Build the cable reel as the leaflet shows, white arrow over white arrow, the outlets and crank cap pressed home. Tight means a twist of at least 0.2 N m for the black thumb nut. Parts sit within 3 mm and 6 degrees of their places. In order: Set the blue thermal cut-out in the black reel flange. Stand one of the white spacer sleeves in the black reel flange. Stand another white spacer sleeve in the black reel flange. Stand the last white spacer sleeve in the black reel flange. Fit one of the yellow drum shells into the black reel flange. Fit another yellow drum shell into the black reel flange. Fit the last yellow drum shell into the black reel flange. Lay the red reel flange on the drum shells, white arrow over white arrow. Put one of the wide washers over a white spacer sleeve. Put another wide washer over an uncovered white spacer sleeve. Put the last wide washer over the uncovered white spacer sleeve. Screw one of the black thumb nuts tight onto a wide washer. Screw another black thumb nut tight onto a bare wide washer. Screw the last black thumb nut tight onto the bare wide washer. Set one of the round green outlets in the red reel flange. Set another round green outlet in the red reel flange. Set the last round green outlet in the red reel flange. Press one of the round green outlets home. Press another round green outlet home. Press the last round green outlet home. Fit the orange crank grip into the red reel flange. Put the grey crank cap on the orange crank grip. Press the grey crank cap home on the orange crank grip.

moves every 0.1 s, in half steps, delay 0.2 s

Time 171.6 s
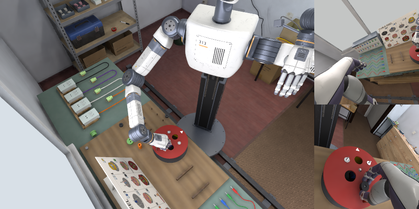C554 R491768372500600500600500508021t515529625i524565626m506565626r491540566l479539559e455711445 L608652380500600500545500589096t515512623i521394624m504394625r487393622l472396602e686651386

Rt502523493i498492496m499489496r500500497l500500498
R498506499500506500500t502520494i499494497m499492497l501500497
R500510500500514500500t502522493i499491497m499491496r499500497
R502510501500520500500t502524492i498489497m500489496r499500497l501501497
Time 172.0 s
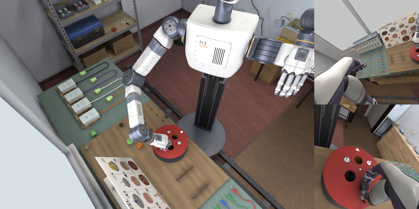C554 R491768372500600500600500507018t515530624i524564625m506564625r491540564l479539558e455711445 L608652380500600500545500589096t515512623i521394624m504394625r487393622l472396602e686651386

R502510501500522500500t503527490i498487496m500488495r500500497
R500510500500522500500t504530488i497486495m500486494r500500497l500500498
R500510500500522500500t506533486i497485495m499485494r500501497l500500498
R500510500500522500500l500500498
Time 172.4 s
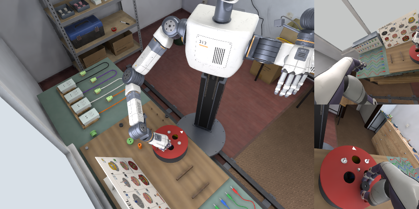C554 R491768372500600500600500494017t513531624i524563625m507564625r490540561l479540555e455712449 L608652380500600500545500589096t515512623i521394624m504394625r487393622l472396602e686651387

R501510498502524501500t508533486r500501497l500501498
R499510497502524501500m499484493
R499510497500522500500
R499510497500522500500t512533486r500501499l500501499
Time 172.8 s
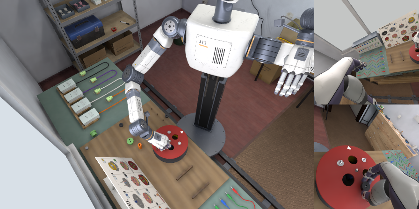C554 R491768372500600500598500478016t510532624i524562625m506564625r490541557l479540552e454713453 L608652380500600500545500589096t515512623i521394624m504394625r487393622l472396602e686651387

R499508497500522500500
R498508499500520500500
R498508499500514500500
R498508499502510501500t515533485i497485494r499501499l500501500
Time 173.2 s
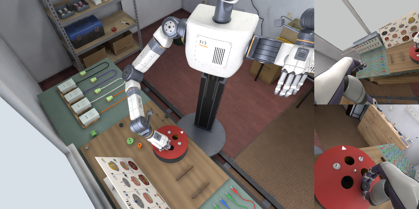C554 R491769372500600500593500464016t509532623i524562625m506563625r490542556l478541551e453714456 L608652380500600500545500589096t515512623i521394624m504394625r487393622l472396602e686651387

R498508499502508501500
R500510500500508500500
R500508500500510500500t516532486
R500508500500510500500
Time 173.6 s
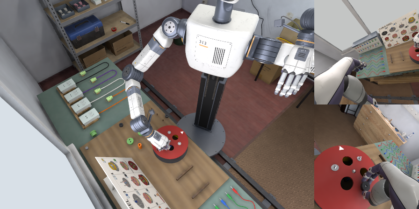C554 R491769372500600500591500458015t509532623i525562625m506564625r490543556l478542551e453715458 L608652380500600500545500589096t515512623i521394624m504394625r487393622l472396602e686651386

R500508500500508500500t517533485i496484494
R499508502503508499500
R499508502503510499500
R499508502500510500500t518533485
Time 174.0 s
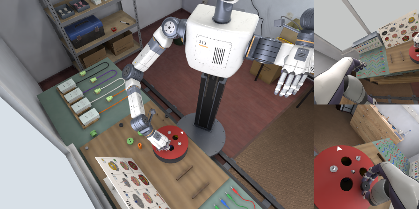C554 R491769372500600499589500454016t510532623i524562625m506563625r489543556l478542551e453715460 L608652380500600500545500589096t515512623i521394624m504394625r487393622l472396602e686651386

R499508502500508500500
R499508502502508501500
R499510502502510501500
R499510502500510500500
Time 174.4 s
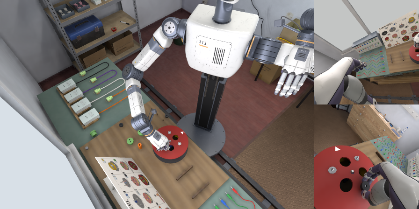C554 R491769372500600500586500449016t511532624i523563625m506563625r489543556l478542551e452715461 L608652380500600500545500589096t515512623i521394624m504394625r487393622l472396602e686651386

R499508502501510498500
R501508503501510498500
R501508503502508501500
R501508503502508501500
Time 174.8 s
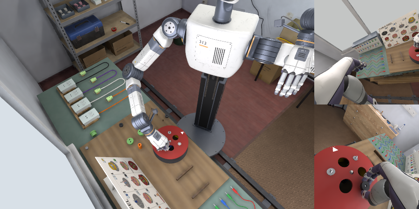C554 R491769372500600500583500444016t512532624i523563625m506563625r489543556l478542551e452716462 L608652380500600500545500589096t515512623i521394624m504394625r487393622l472396602e686651386

R501508503500508500500t517533484i497482493
R501508503500510500500
R501508503500510500500
R501508503503510499500
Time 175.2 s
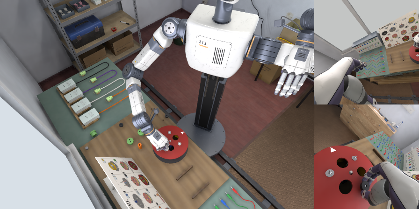C554 R491769372500600499580500440016t513532624i523564625m506562625r489543556l478542551e452716463 L608652380500600500545500589096t515512623i521394624m504394625r487393622l472396602e686651386

R501508503503508499500
R501508503500508500500
R501508503500510500500
R501508503500510500500
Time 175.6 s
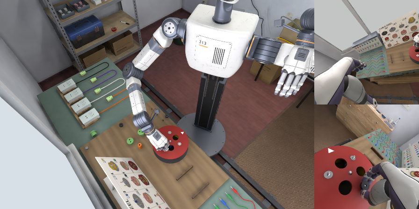C554 R491769372500600500577500436016t514532624i523564625m506562624r489543556l478542551e452716464 L608652380500600500545500589096t515512623i521394624m504394625r487393622l472396602e686651387

R501508503503510499500
R501508503503510499500
R502508504500508500500
R502508504500512500500t511532485i498480492m500488494
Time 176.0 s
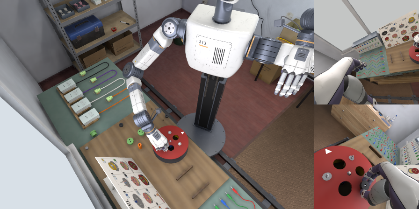C554 R491769372500600500573500432016t516532624i523565625m505561624r489543556l478542551e453717465 L608652380500600500545500589096t515512623i521394624m504394625r487393622l472396602e686651386

R502508504500520500500
R502508504503524499500
R502508504503522499500
R503508502500516500500
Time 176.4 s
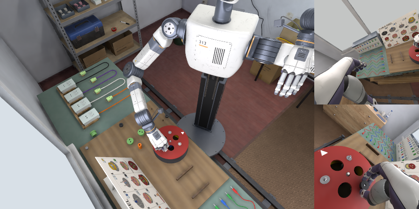C554 R491769372500600500566500425016t516532624i525565625m506562624r489543556l478542551e453717467 L608652380500600500545500589096t515512623i521394624m504394625r487393622l472396602e686651386

hold
hold
hold
R502504501t512528489i496483494m499488495
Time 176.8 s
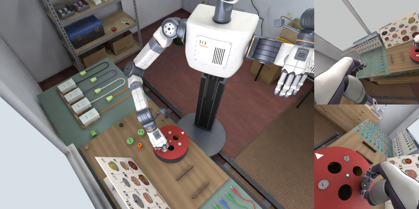C554 R491769372500600500560500420016t515532624i525564625m506562624r489543556l478542551e453718469 L608652380500600500545500589096t515512623i521394624m504394625r487393622l472396602e686651386

R499500502500500500500t505512497i498493498m500495498
Rt500499500i500501500m500501500
Rt501498500i501503500m500503500
Rt501496500i500504500m500504500
R500496500t501491500i500507500m500507500r500498504l501498502
R501470503500500500500i499506500r500499504l500499503
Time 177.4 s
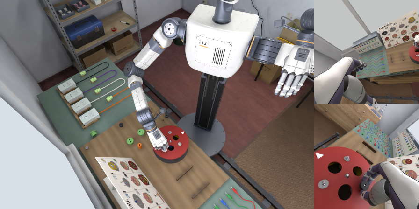C554 R491768372500600500560500420020t513530624i525566625m506564625r489543556l478542551e453718469 L608652380500600500545500589096t515512623i521394624m504394625r487393622l472396602e686651386

R501448513500498500500t501493500i499504500m500505500r500498507l501498505
R506452546500492500500t501497500i499501500
R510474580500486500500r500501503l500500502
R512500600500482500500r500500502l500500502
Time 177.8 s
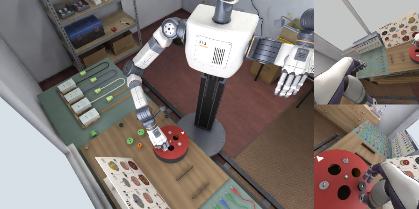C554 R491763373500600499560500420036t515522624i524573625m506571625r490541561l478540554e452716469 L608652380500600500545500589096t515512623i521394624m504394625r487393622l472396602e686651386

R514516604501480498500r500500502
R512524603503480499500
R514524601503482499500r500500501l501500501
R514524601500482500500
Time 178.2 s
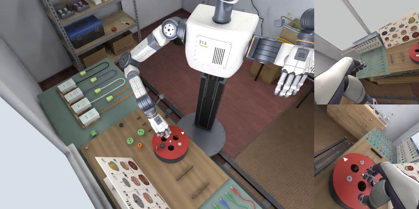C554 R493761392500600499569500428038t515520624i524573625m506573625r490541565l478540558e446712484 L608652380500600500545500589096t515512623i521394624m504394625r487393622l472396602e686651387

R514524601500480500500l500500501
R512526603501480498500
R513528599501482498500
R510540585502486501500
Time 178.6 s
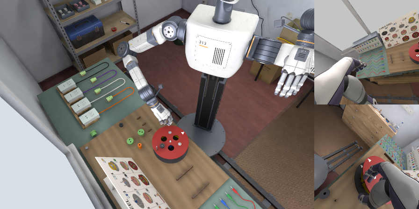C554 R496766414499600500579500438038t515520624i524573625m506573625r490541565l479540559e443703500 L608652380500600500545500589096t515512623i521394624m504394625r487393622l472396602e686651386

R507550559502490501500
R505556534501494498500
R501550513
R501532503500498500500
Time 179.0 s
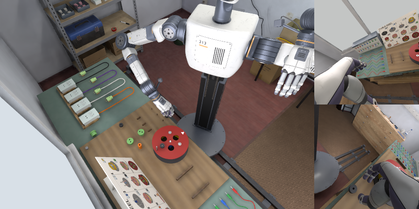C554 R498774432499600500585501447038t515520624i524573625m506573625r490541566l478540559e442696509 L608652380500600500545500589096t515512623i521394624m504394625r487393622l472396602e686651387

hold
hold
hold
R501508498
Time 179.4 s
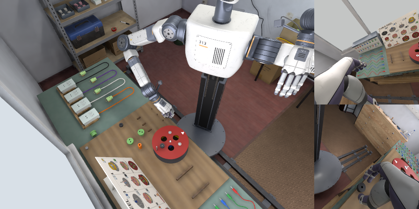C554 R499781433500600500586500449038t515520624i524573625m506573625r490541566l478540559e444699509 L608652380500600500545500589096t515512623i521394624m504394625r487393622l472396602e686651386

R502518497t500504500i500496500m500496500
R502524497
R501526498t500504500i500496500m500496500
R500518500t500503500i500496500m500496500
R500508500t500503500i500496500m500496500
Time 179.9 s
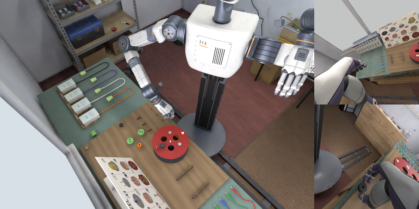C554 R499784433500600500586500449032t515523624i524570625m506570625r490541566l478540559e445701509 L608652380500600500545500589096t515512623i521394624m504394625r487393622l472396602e686651386

Rt500503500i500496500m500496500
Rt499503500i500496500m500496500
Rt499503500i500496500m500496500
Rt500499500i500498500m500496500
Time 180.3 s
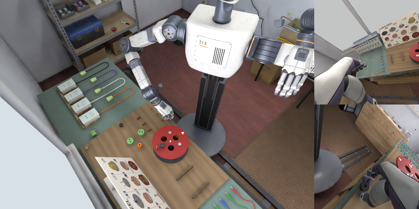C554 R499787433500600500586500449024t516527624i524566625m506565625r490541566l478540559e445702508 L608652380500600500545500589096t515512623i521394624m504394625r487393622l472396602e686651386

Rt501504499m500499499
Rt501511497i499497499m500497498r500500498l501500498
Rt501518495i499494498m500495497r500500497
R500496500i499493498m500494498l501501497
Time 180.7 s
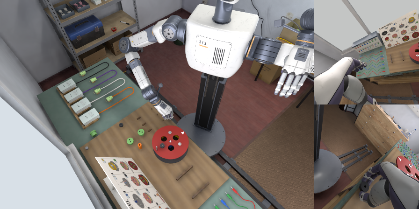C554 R499787433500600500586500449022t515526624i524563625m506562625r490541566l478540559e445702508 L608652380500600500545500589096t515512623i521394624m504394625r487393622l472396602e686651386

R501474498500502500500i499491497m500493497r500500497
R500446496r500500497l500500498
R501426479500506500500l500500498
R504420457500510500500m500493498r500501497l500500498
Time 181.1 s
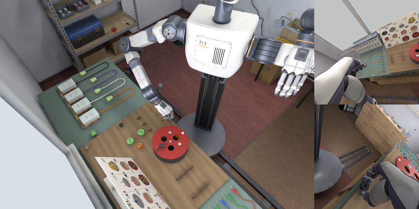C554 R499785433500600500586500448018t515530624i524564625m506562625r490541562l479540556e445701509 L608652380500600500545500589096t515512623i521394624m504394625r487393622l472396602e686651386

R507434433500516500500
R507452414500522500500r500501497l500501498
R509464404500524500500
R509472404500526500500
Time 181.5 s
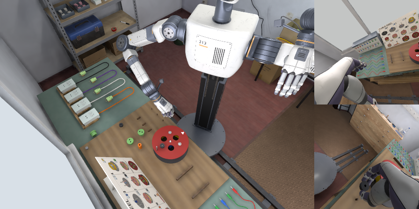C554 R500770424500600500582500442018t515529624i524563625m506562625r490541559l478540554e443699506 L608652380500600500545500589096t515512623i521394624m504394625r487393622l472396602e686651387

R509476404500526500500r500501498l500501499
R509478408500524500500
R506496431500518500500
R504514460500510500500
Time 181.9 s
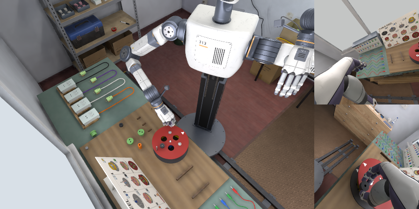C554 R501763404500600500569500428018t515529624i524563625m507562625r490542557l478542552e447711493 L608652380500600500545500589096t515512623i521394624m504394625r487393622l472396602e686651386

R502514482
hold
hold
hold
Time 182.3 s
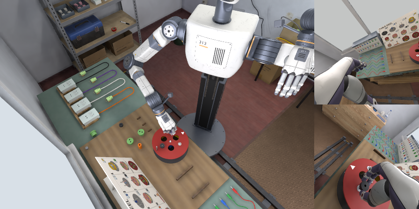C554 R503764394500600501563500422018t515529624i524563625m507562625r490543556l478542551e451717485 L608652380500600500545500589096t515512623i521394624m504394625r487393622l472396602e686651386

hold
R500502500501500498500
R498502499502500497500
R498504499
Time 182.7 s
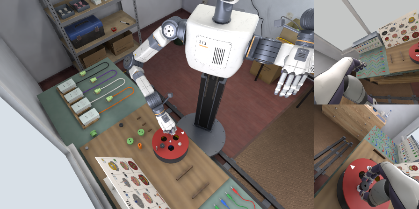C554 R503764394500600501563500422018t515529624i524563625m507562625r490543556l478542551e451717485 L608652380500600500545500589096t515512623i521394624m504394625r487393622l472396602e686651386

R500506500
R501510503
R500510500
R498510499
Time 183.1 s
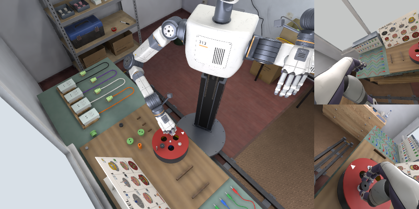C554 R502765394502600501563500422018t515529624i524563625m507562625r490543556l478542551e451717485 L608652380500600500545500589096t515512623i521394624m504394625r487393622l472396602e686651386

R500510500
R500508500t502515496m499493497
R500508500
hold
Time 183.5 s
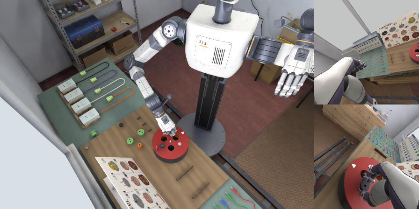C554 R502767394502600502563500422018t515529624i524563625m507562625r490543556l478542551e452718485 L608652380500600500545500589096t515512623i521394624m504394625r487393622l472396602e686651386

hold
R499502502500538500500t502518494i498490497m500492497
R499502502500576500500t503525491i497487496m500489495e556544546
R499502502500594500500t503526491
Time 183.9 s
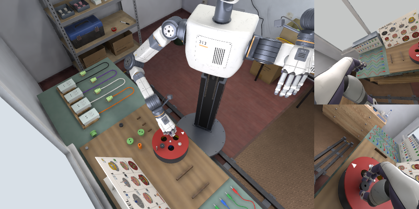C554 R502768394502600501561500421018t516529624i524563625m506562624r490543556l478542551e452718485 L608652380500600500545500589096t515512623i521394624m504394625r487393622l472396602e686651386

R500502500500596500500t503526490i498485495m499488495
R500502500500598500500
R501502498500596500500
R501502498502596501500
